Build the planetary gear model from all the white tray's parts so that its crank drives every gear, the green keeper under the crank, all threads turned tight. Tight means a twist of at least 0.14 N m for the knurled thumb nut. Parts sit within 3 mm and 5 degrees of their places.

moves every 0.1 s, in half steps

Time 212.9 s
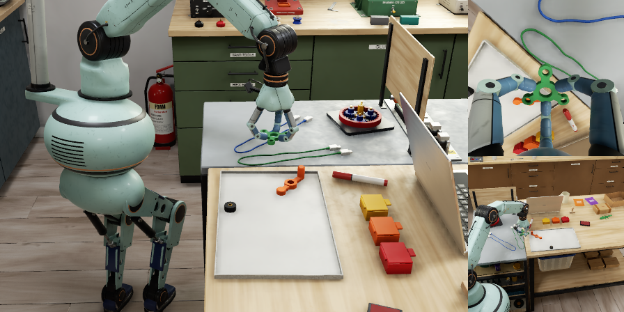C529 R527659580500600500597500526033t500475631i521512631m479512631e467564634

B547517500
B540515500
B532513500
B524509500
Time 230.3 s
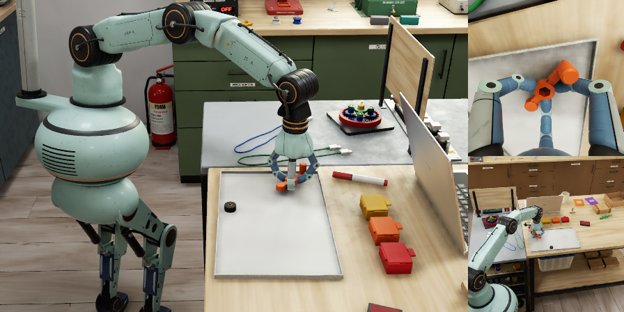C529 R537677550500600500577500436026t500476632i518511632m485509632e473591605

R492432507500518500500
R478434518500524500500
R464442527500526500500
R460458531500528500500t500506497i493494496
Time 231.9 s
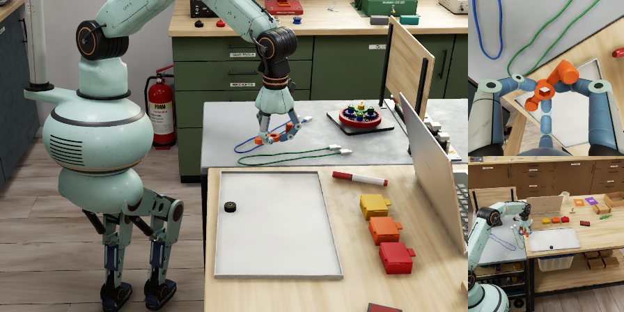C529 R527659577500600500548500412026t500476632i518511632m485509632e466567629

B552517499
B547515499
B538512500
B525508500
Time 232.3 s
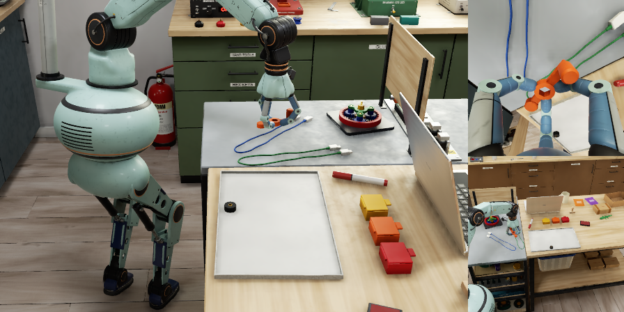C529 R529659598500600500548500412026t500476632i518511632m485509632e468567651

B511503500
B508499500
B519498500
B534497499
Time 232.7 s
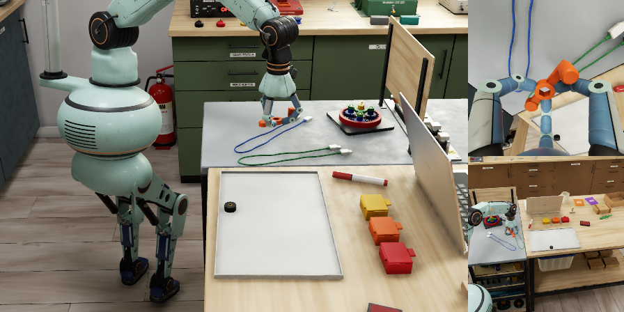C529 R530660600500600501548501412026t500476632i518511632m485509632e470568656

Ri494494495m504497497 B548496499
B556496499
B560496499
B558496499
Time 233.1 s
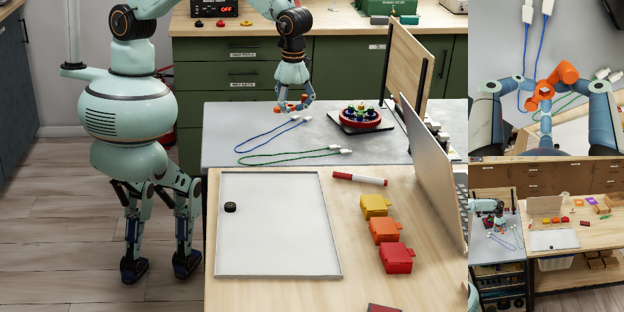C529 R543659624500600500547500412026t500476633i518511632m485509632e481567676

B552496500
B543497500
B531498499
B517499499
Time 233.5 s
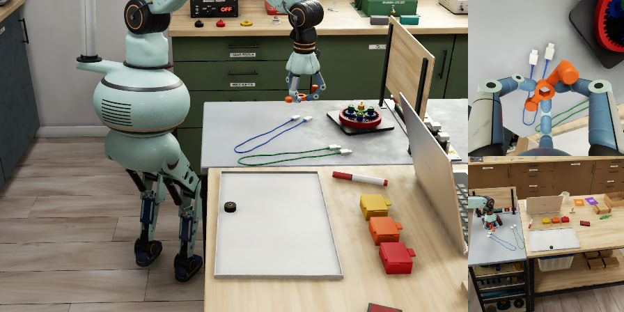C529 R551659639500600500547500412026t500476633i518511632m485509632e490567694

B506498500
B504493500
B510486500
B517478500
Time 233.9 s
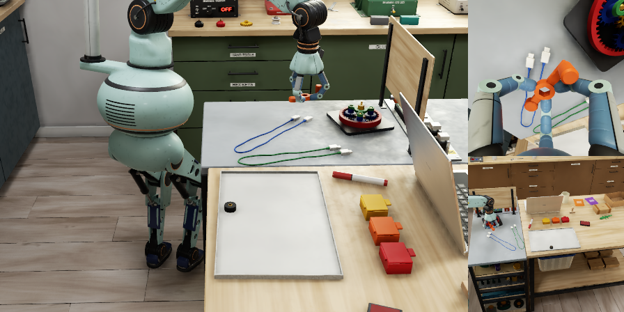C529 R556659640500600500547500412026t500476633i518511632m485509632e494567695

B523473500
B526469500
B526468500
B525469500
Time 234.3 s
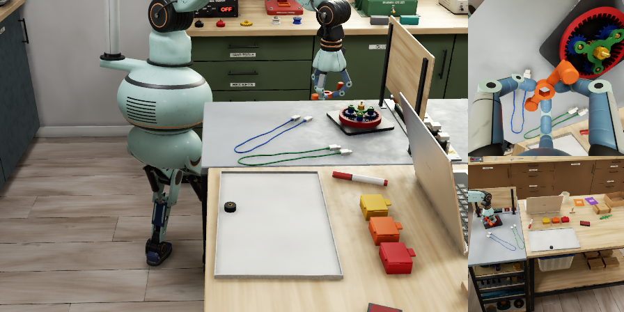C529 R573659644500600500547500412026t500476633i518511632m485509632e511567699

B523472500
Rt500506496i494493495m504498498 B520476499
B515482499
B509489500
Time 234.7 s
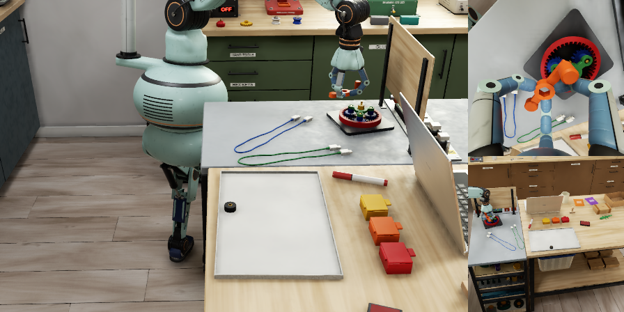C529 R585660647500600500547500412026t500475632i518511632m485509632e524567703

R496498498
hold
hold
hold
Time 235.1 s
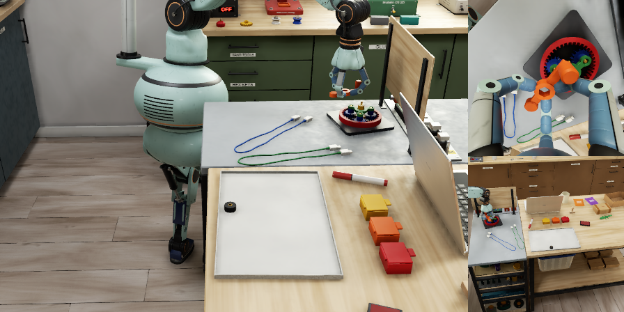C529 R585659647500600500547500412026t500475632i518511632m485509632e525567703

hold
hold
hold
R512500490
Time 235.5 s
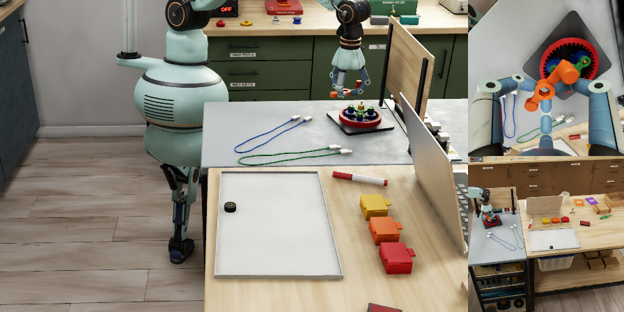C529 R585659647500600500547500412026t500475632i518511632m485509632e525567703

R527502482
R538504474
R541504471500498500500
R535502475t500507496
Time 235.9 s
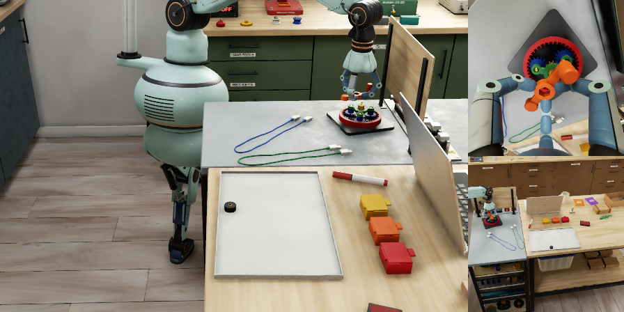C529 R593660642500600500548501412026t500475632i518511632m485509632e529577698

R524502483
R513500491m503498499
hold
R500500500
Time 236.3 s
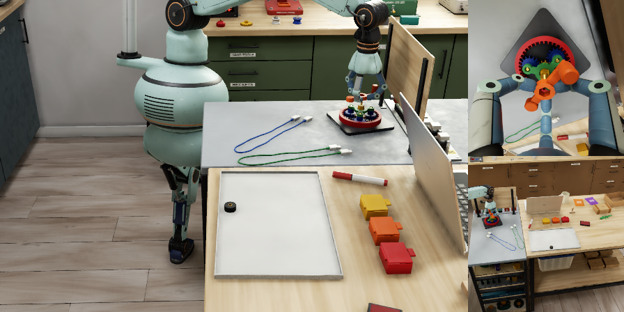C529 R596660640500600500548500412026t500476632i518511632m485509632e531583696

hold
hold
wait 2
R504506506
R508512511502500501500
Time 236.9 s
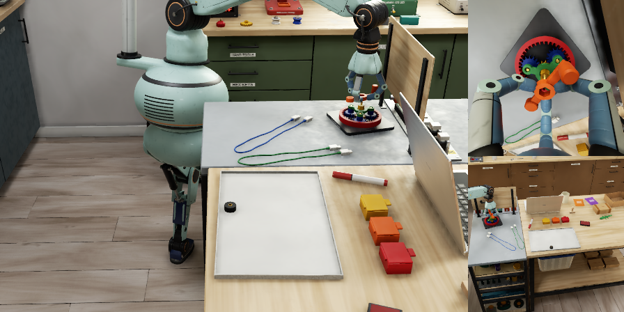C529 R596660640500600500548500412026t500476632i518511632m485509632e531582696

R506516510
R503518504
R500516500
R500514500
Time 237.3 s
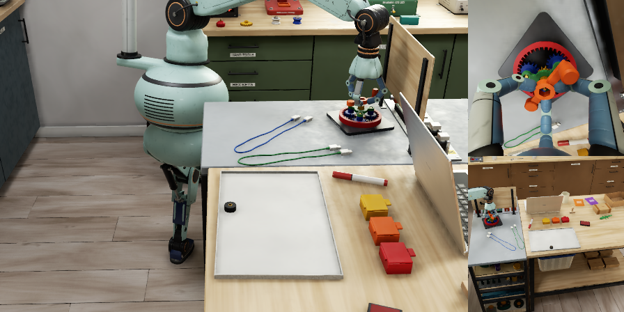C529 R597664642499600501548501412026t500476632i518511632m485509632e532584696

R500512500
R500510500
R500510500
R500512500
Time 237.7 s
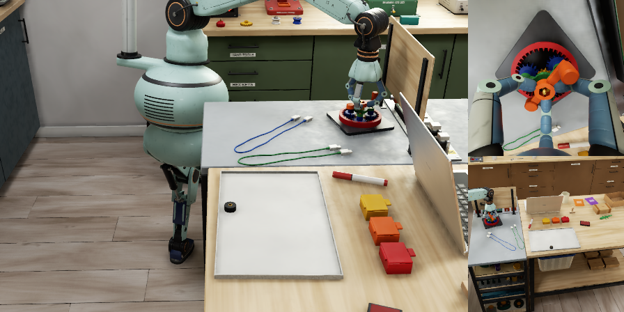C529 R597666642500600501548501412026t500476632i518511632m485509632e532585696

R500512500
R500510500
R500506500
hold
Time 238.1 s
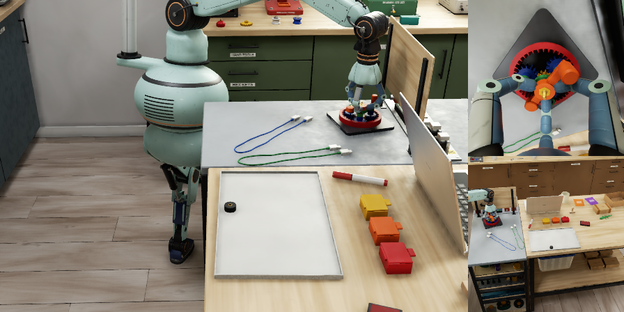C529 R597669642500600501548501412026t500476632i518511632m485509632e533586696

hold
Rt500503498i497496498m502499499
Rt500500499i499500500m501500500
Rt500498500i502501500m498501500
Rt500496500i504502500m496502500
Rt500495501i506503500m491505500
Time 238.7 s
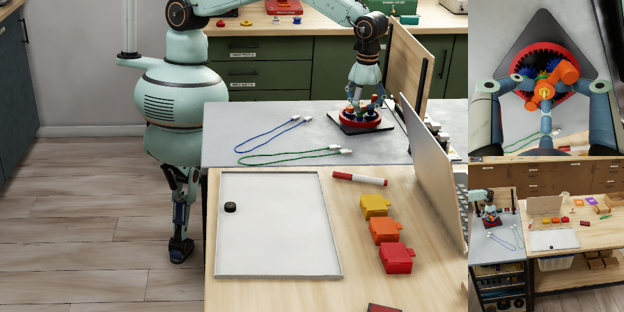C529 R597669642500600501548501412028t500474632i519512632m485509632e533586696

hold
Rt500501500i503501500
Rt500498501i499499499m500500499
Rt500501500i494496497m505497497
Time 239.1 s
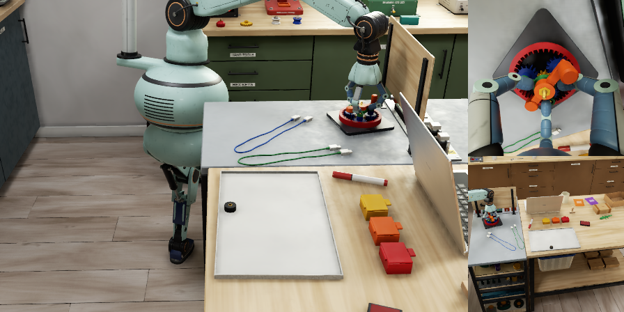C529 R597669642500600501548501412039t500471632i524514632m477514632e533586696

Rt500504498i490494495m509494495
R500492500t500502500i502501501m498501501
R500478500498500499500
R495458497i507504504
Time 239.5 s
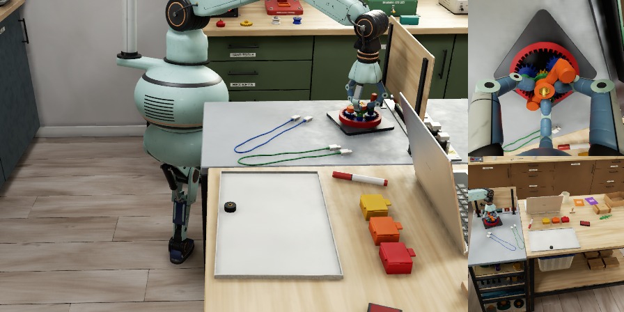C529 R597667642500600501548501412032t500473632i520512630m481511630e532584696

R488440492498496499500i503502502
R471446472500494500500
R444472447500492500500
R428492433500492500500
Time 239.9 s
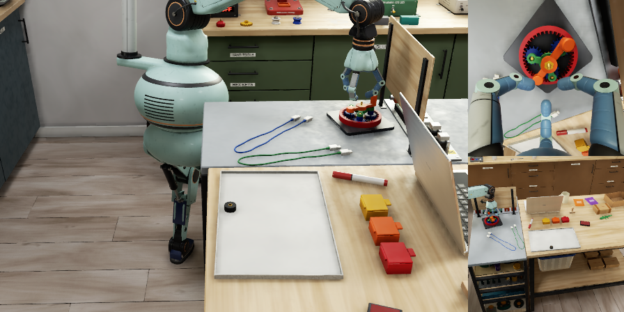C529 R590657636500600500551500414039t500473633i524514633m477514632e528579695

R429498436500490500500
R440500446499490502500
R452500454499492502500
R461500465499492502500
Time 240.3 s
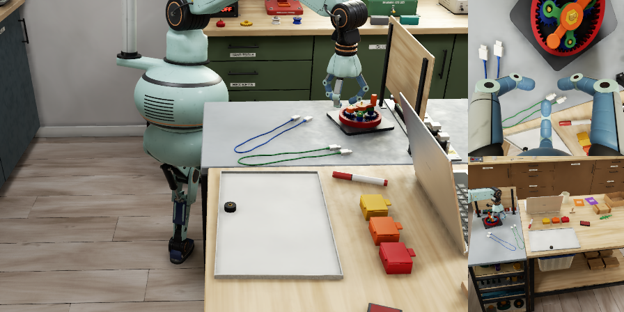C529 R577656623500600500557500418039t500473633i524514633m477514632e521578688

R474500476500492500500
R485500486
hold
R498500499
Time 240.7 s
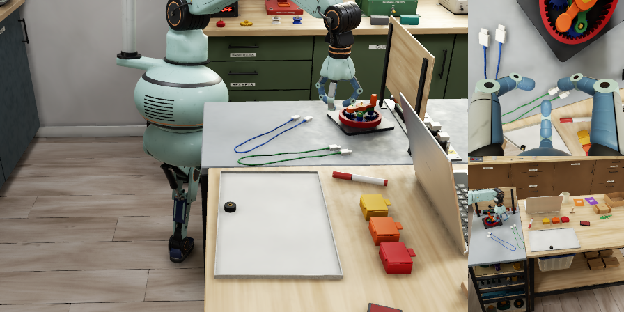C529 R573656620501600500560500420039t500473633i524514633m477514632e519578686

R500500500
hold
B498502500
B494507500
B488515500
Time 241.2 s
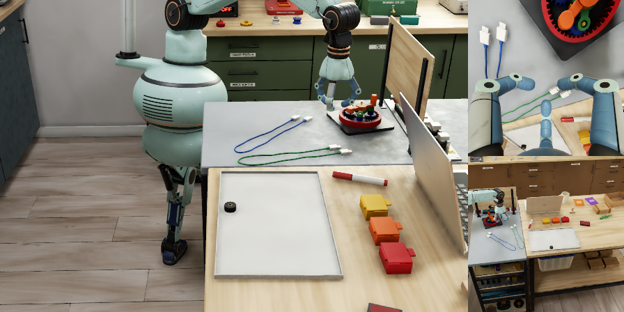C529 R572656619500600500560500420039t500473633i524514633m477514632e518578686

B482522500
B477527500
B475530499
B474532499
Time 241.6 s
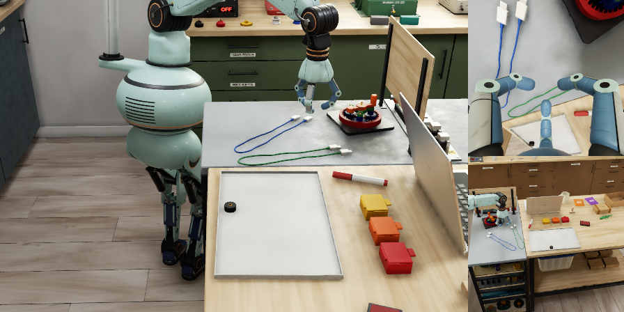C529 R555656614500600500560500420039t500473633i524514633m477514632e504578682

B474532500
B476529500
B479524500
B485518500
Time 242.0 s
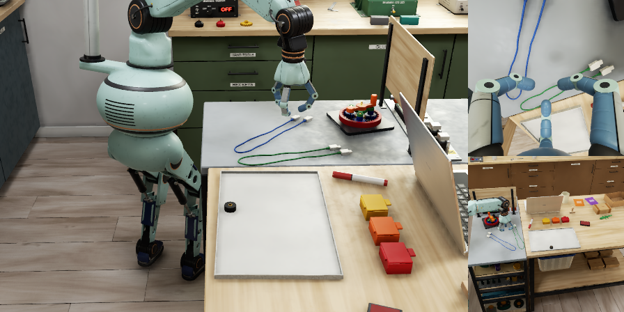C529 R541656611501600500560499420039t500473633i524514633m477514632e488578678

B491511500
B496504500
B493500500
B484500500
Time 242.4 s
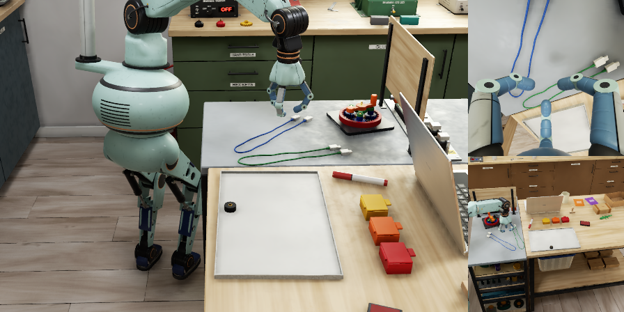C529 R538656609500600500560499420039t500473633i524514633m477514632e484577676

B473501500
B463502500
B454503500
B447503500
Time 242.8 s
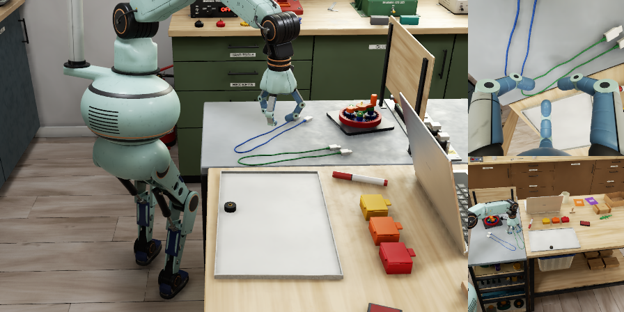C529 R529656593500600500560499420039t500473633i524514633m477514632e477577663

B441503500
B437504500
B434504501
B433504501
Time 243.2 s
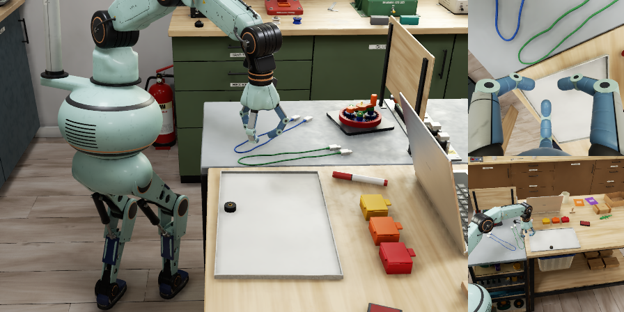C529 R516656569500600500560499420039t500473633i524514633m477514632e464578639

B433504500
B435503500
B439503500
B445503500
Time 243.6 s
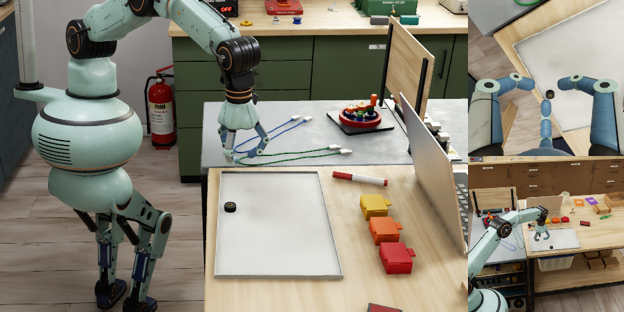C529 R505656546501600500560500420039t500473633i524514633m477514632e451577614

B451503500
B458502500
B467502500
B477501500
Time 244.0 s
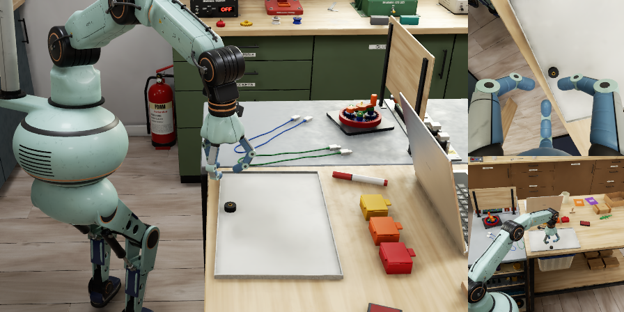C529 R495656529501600500560500420039t500473633i524514633m477514632e442578597

B488501500
hold
hold
hold
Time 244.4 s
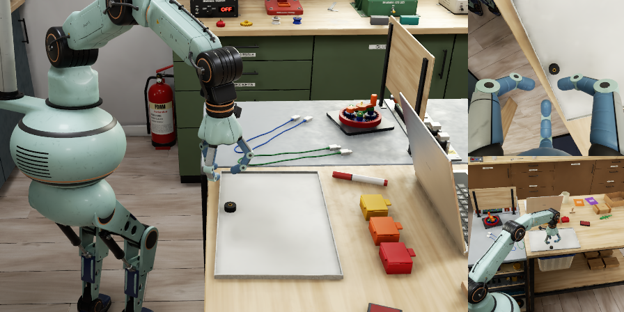C529 R495656528500600500560500420039t500473633i524514633m477514632e441578595

hold
hold
hold
hold
R513504497500478500500
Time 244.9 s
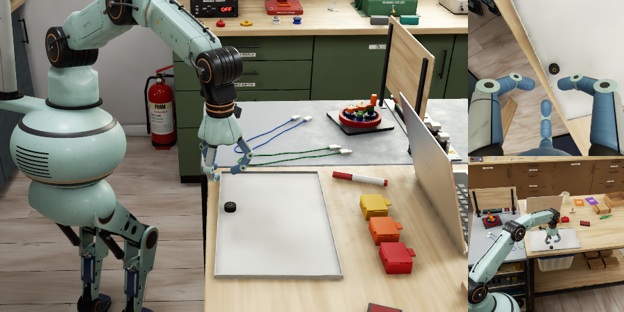C529 R494656528500600500560500420039t500473633i524514633m477514632e441578595

R521510495499454502500
R523522494501438503500
R518532495502430501500
R510532498500424500500
